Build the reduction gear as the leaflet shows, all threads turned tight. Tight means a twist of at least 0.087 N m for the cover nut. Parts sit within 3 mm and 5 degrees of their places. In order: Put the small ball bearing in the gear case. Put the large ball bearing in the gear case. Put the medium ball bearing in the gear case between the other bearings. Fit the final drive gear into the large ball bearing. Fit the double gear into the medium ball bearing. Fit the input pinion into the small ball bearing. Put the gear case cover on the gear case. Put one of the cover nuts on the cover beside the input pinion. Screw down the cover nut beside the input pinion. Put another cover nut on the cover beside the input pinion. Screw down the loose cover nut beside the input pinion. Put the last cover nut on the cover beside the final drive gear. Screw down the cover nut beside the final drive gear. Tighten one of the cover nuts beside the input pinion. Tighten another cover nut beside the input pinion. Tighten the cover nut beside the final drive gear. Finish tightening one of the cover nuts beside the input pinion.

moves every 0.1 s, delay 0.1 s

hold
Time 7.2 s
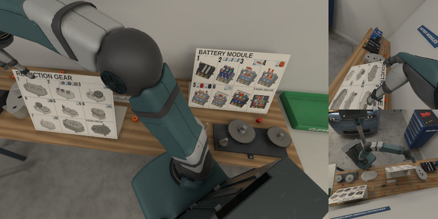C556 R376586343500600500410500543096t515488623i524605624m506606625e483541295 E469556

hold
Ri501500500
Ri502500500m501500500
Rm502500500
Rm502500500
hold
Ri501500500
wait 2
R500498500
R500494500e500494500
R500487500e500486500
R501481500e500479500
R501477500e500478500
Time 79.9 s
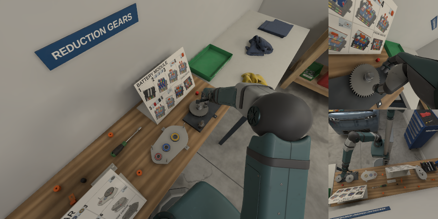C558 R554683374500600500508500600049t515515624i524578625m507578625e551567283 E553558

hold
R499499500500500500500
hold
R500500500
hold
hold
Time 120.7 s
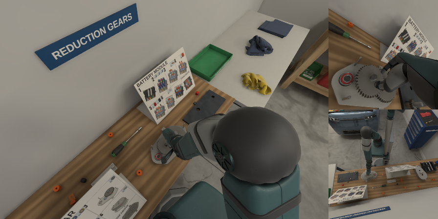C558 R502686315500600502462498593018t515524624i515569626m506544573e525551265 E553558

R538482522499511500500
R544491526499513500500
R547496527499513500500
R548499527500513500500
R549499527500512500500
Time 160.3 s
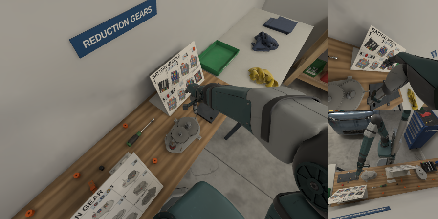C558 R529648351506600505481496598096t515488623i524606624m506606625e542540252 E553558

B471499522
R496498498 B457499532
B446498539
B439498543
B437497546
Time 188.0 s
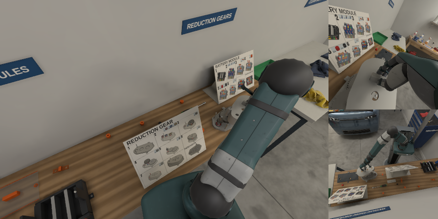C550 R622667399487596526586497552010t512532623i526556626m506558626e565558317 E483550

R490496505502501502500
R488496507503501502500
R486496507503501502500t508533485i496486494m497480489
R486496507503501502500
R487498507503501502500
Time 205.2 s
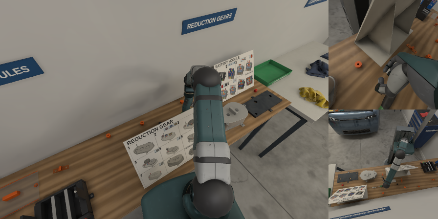C550 R542695400547588504435537433010t518529607i518564608m506544574e531585348 E483550

R488503498494484506500
R488503497494484506500
R488502497494484507500
R488502497493484507500
R488503497493484508500
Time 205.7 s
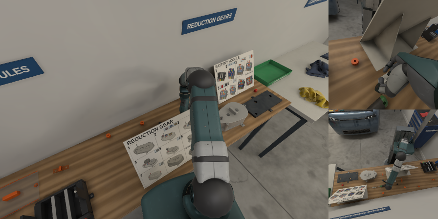C550 R535696399534594506455522414010t518529607i518564608m506544574e528588350 E483550

R488503498493484508500
R489503497494484508500
R489504497494485508500
R488506497493485509500
R488509498493485509500
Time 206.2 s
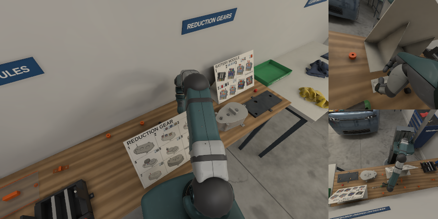C550 R528698397519598503480506402010t518529607i518564608m506544574e524593352 E483550

R491511499494489507500
R494512499496493505500
R497508499
R499503500500499501500
hold
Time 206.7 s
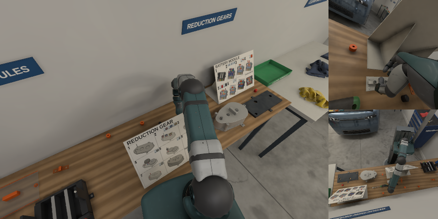C550 R524703396510599497495498400010t518529607i518564608m506544574e522601354 E483550

hold
R500500500
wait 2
R500508500
R500515501
R499520501
R499519501
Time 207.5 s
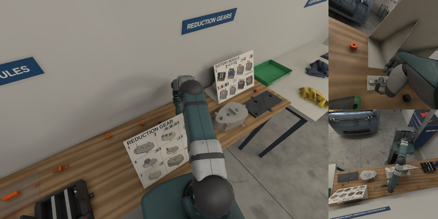C550 R524706396510599497495498400010t518529607i518564608m506544574e522603354 E483550

R499516500
R500513500
R500508501
R500505500
R500502500
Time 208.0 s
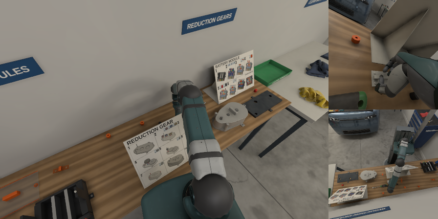C550 R524714396510599497495498400010t518529607i518564608m506544574e522610355 E483550

hold
hold
Rt500505500i501495500
hold
hold
Ri500495500
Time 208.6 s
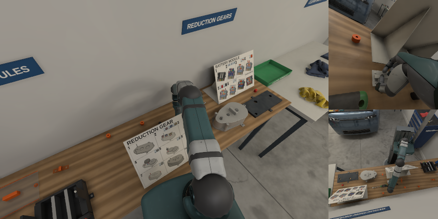C550 R524714397510599497495498400005t518533607i518561608m506543574e522610355 E483550

Rt500501500i500495500
Rt500501500i500495500
Rt500502500i501495500
Rt500499500i500499500
Rt500501498i500498498m500500499
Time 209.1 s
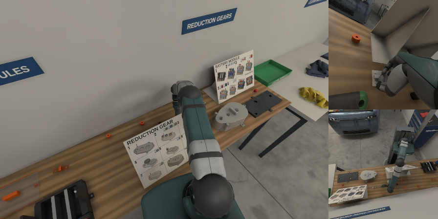C550 R524714397510599497495498400000t518535607i519556608m506543574e522610355 E483550

Rt500502497i500497497m500500497
Rt500503498
Rt501504498i501496498m500500497
Rt501505498i501495498m500500497
Rm500500497
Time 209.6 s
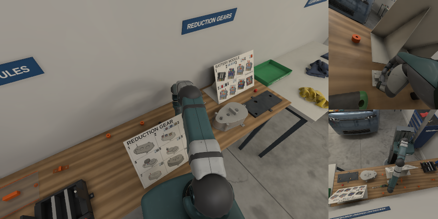C550 R524714397510599497495498400000t518535606i519556608m506543571e522610355 E483550

Rm500500497
R500499500
R500496500500500500500m500500497
R500491500
R502482500501502499500
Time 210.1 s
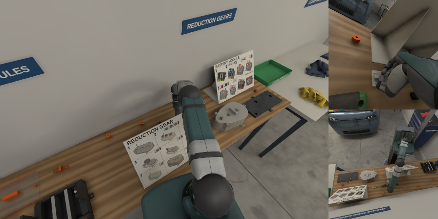C550 R524714396510599497495498400000t518535606i519555608m506544567e522610355 E483550

R504476500502505497500m500501497
R506474501504509494500
R508476502505512492500
R510482502505514491500
R510488503505515491500
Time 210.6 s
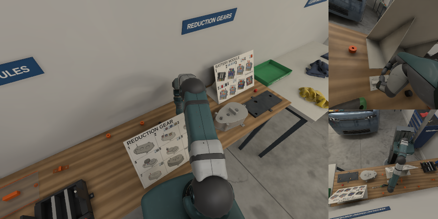C550 R526702397517599501483504402000t518535606i519555608m506545563e523599353 E483550

R510493503505516491500
R510495503506516491500
R510497502506515492500
R510497502506515492500
R510497502505516492500
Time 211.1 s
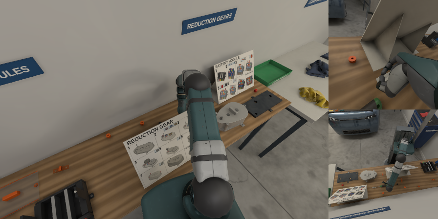C550 R532698399533594504458518411000t518535606i519555608m506545563e526593352 E483550

R510496503505516493500
R510497503506516493500
R510497503506516493500
R510497503506516493500
R511497504506517494500
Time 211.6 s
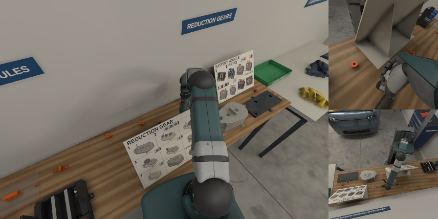C550 R538697400546589501438533429000t518535606i519555608m506545563e529589351 E483550

R511497503505517494500
R510497502505516494500
R510497503506516495500
R511497504506517495500
R511497503505517495500
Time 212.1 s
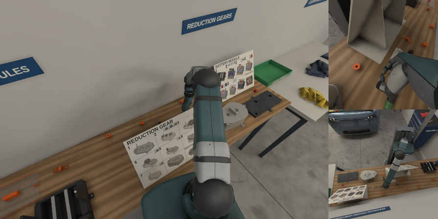C550 R544695401555583494424547454000t518535606i519555608m506545563e532586349 E483550

R510497503505517495500
R510497503505517496500
R511497503506517496500
R511497504506517496500
R511497504505517496500
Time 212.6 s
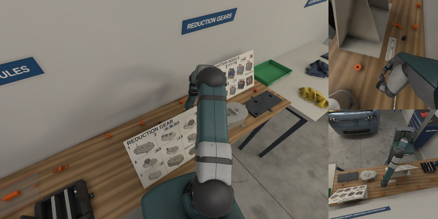C550 R550693402558580484419556484000t518535606i519555608m506545563e536584348 E483550

R511497503505517497500
R511497503506517497500
R511497503506518497500
R511497503506518497500
R511498503505517498500
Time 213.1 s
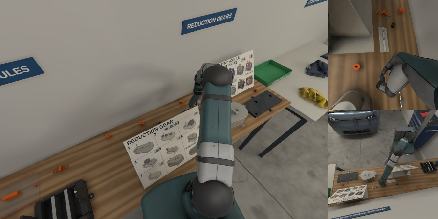C550 R555692404556578473422561515000t518535606i519555608m506545563e539581346 E483550

R511497503505517498500
R511497503506517498500
R511497503507517498500
R511497502507517499500
R511497502506518499500
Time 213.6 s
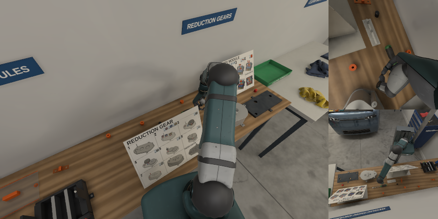C550 R561690405549580465434561545000t518535606i519555608m506545563e542578344 E483550

R511497501506517499500
R510497501507517499500i501494497
R510497501508517499500
R511497500508517500500
R510497500507517500500
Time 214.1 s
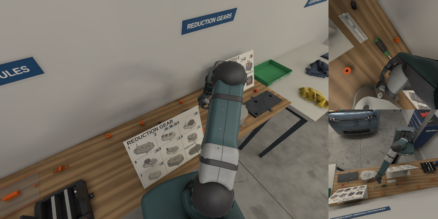C550 R566689406538584461453554570000t518534606i519555608m506545563e546574341 E483550

R510498500507517500500
R510497500508516501500
R510497499508516501500
R510497499509516501500
R511497499509516501500
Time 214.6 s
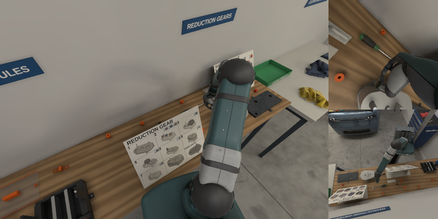C550 R571688406526589463477543587000t518534606i519555608m506545563e548570337 E483550

R510497499509516502500
R510497499509516502500
R510497498509516502500
R510497498509516503500
R510497498509516503500
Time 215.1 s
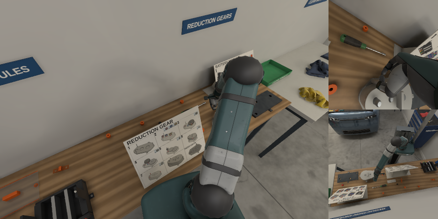C550 R576687405513595472504528596000t518534606i519555608m506545563e550566333 E483550

R510498498509516503500
R510497498510515503500
R510497498510515503500
R510498497510515504500
R510501497510515504500
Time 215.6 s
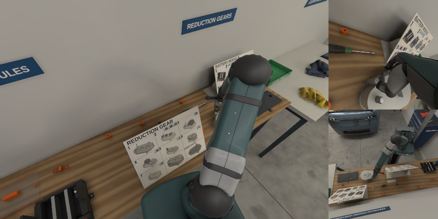C550 R580685405502599487530512595000t518534606i519555608m506545563e552563330 E483550

R510504497511514504500
R509508497510514504500
R507512497508510503500
R504514499505506502500
R502511499
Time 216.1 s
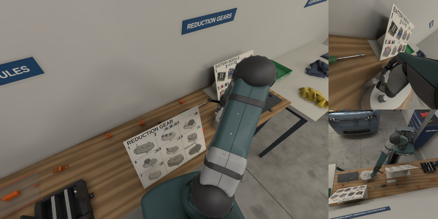C550 R584688405493600505552499586000t518534606i519555608m506545563e555564329 E483550

hold
hold
hold
hold
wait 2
R500507501
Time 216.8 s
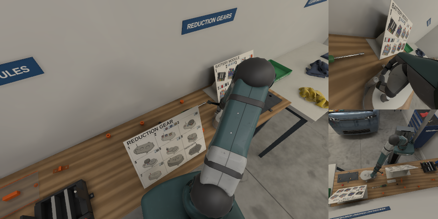C550 R585691404493599507553498585000t518534606i519555608m506545563e556566331 E483550

R499514502
R499514502
R500509501
R500505500
R500503500
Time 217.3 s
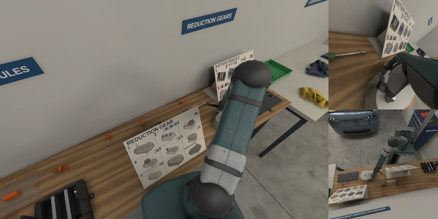C550 R585696405493599507553498585000t518534606i519555608m506545563e557569333 E483550

R500503500
R500503500
Rt500504499i501494496
hold
hold
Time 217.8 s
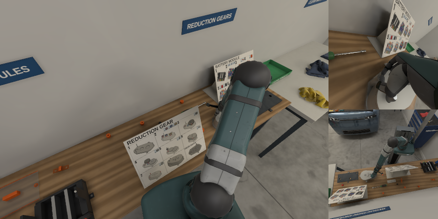C550 R585697405493599507553498585001t518534607i519555608m506545563e557570334 E483550

hold
hold
Rt500506497
R500500499
hold
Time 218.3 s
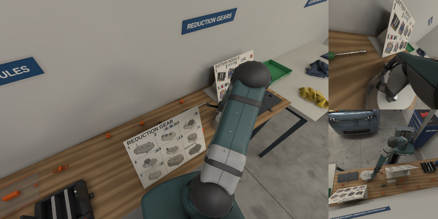C550 R585697405493599507553498585001t518534607i519554607m506545563e557570334 E483550

hold
hold
hold
hold
R501500502t500506497i500498500m500501500
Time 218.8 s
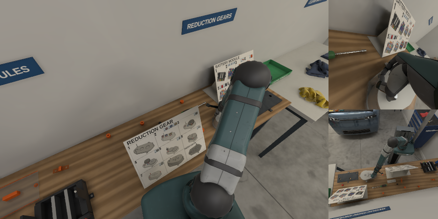C550 R584697404493599507553498585000t518535606i520550605m506544563e557570334 E483550

R502500503
Rt500505498
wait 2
R500501501
hold
R501500501
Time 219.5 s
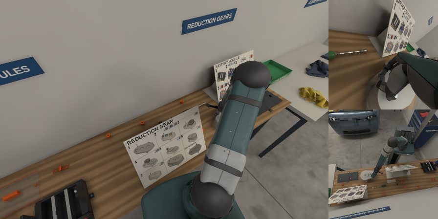C550 R584697404493599507553498585000t518536606i520550605m506545563e557570334 E483550

Rt500506498i500498500
hold
R500500500
hold
Rt500507497i500497499
hold
R500500500
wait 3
Ri501497499
Rt501504498i500499500m500499502
Rt500499500i499506501m500497504
Rt500494501i498512501m500499507
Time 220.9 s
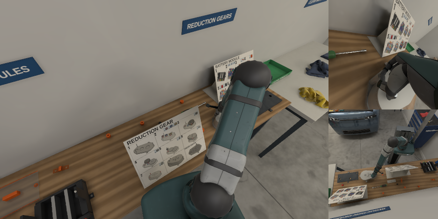C550 R584697404493599507553498585000t517538606i520549606m506545563e557570334 E483550

Ri498512501m500499509
Rt500496500i498510501
Ri499505501m500500505
Ri500501500
Ri500499500
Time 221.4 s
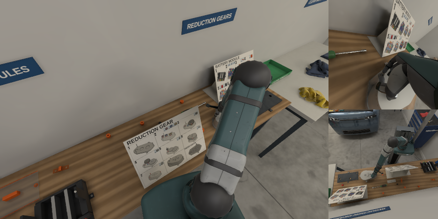C550 R584697404493599507553498585006t517533607i518563608m506543573e557570333 E483550

hold
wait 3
R501500501499498499500
R501501502499497498500
R501501502499496497500
R500500501498495497500
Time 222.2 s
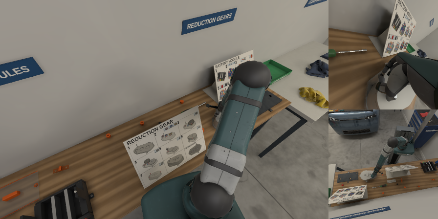C550 R584697404494600506551498586005t517533607i518562608m506543574e557570334 E483550

R500499500498495497500
R500499500499495497500
R499500500499496497500
R499500501499496497500
R500500500499497498500
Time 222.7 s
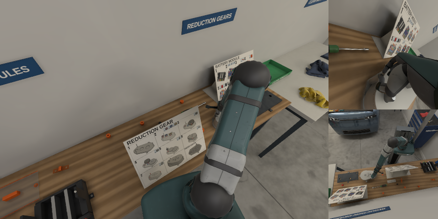C550 R585697404500600503543498590005t517533607i518562608m506543574e557570334 E483550

hold
hold
hold
Rt500504500i500495500
hold
Rt500504500i501495500
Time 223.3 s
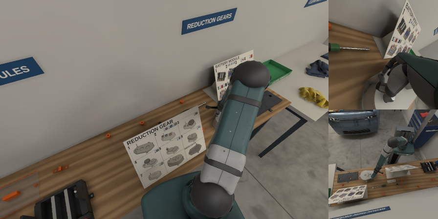C550 R585697404501600502542498591003t517534607i518560608m506543574e557570334 E483550

Rt500498500i501495500
R500500501i501495500
Ri500495500
Rt500501499i500499499
Rt500504498i500498498m500500498
Rt501504498m500500497
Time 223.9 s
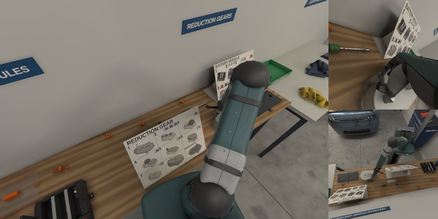C550 R585697405501600502542498591000t517534606i519554608m506543574e557570334 E483550

Rt501504499i501496498
Rm500500497
Rt501505498i501495497m500500497
Ri501494497m500500497
hold
Rm500500497
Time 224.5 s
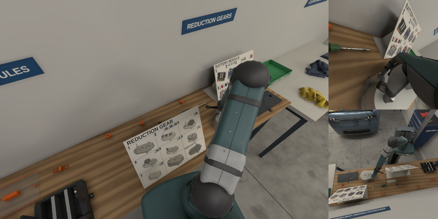C550 R585697405501600502542498591000t518535606i519555608m507543569e557570334 E483550

hold
hold
Rm500500497
hold
hold
Rm500501498
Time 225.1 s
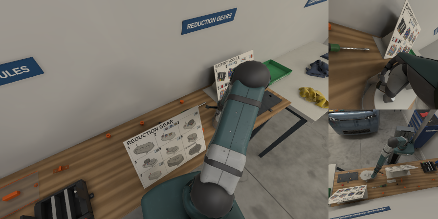C550 R585697405501600502542498591000t518535606i519555608m507543564e557570334 E483550

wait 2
Rt501504498i501497498m500499502
Rt500499500i500504500m500499503
Rt500498500i501505500m500499503
Rt497498500i503504500m500500503
Rt493499500i506500500
Rt491501500i507497500m500500502
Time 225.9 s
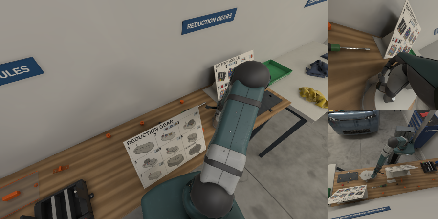C550 R585697404501600502542498591003t517533606i520559608m507543566e557570334 E483550

Rt493502500i505496500m500500502
Rt498503500i502496500
Rt503506499i498494498
Rt505508498i495492497m500500501
Rt506506499
